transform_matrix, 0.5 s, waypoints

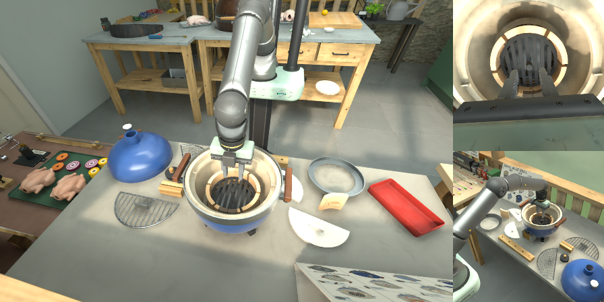R 713 5 170, 0 0 -100, 0 100 0, 36. Base. Camera 1109 106 644, -70 -21 -68, -25 97 -4
matrix: -1.000 0.001 0.004 0.713 0.001 1.000 0.003 0.005 -0.004 0.003 -1.000 0.170; gripper: 0.036
base: 0.000 0.000 0.000

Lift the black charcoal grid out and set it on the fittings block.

matrix: -1.000 -0.008 0.000 0.724 -0.008 1.000 0.003 0.005 0.000 0.003 -1.000 0.107
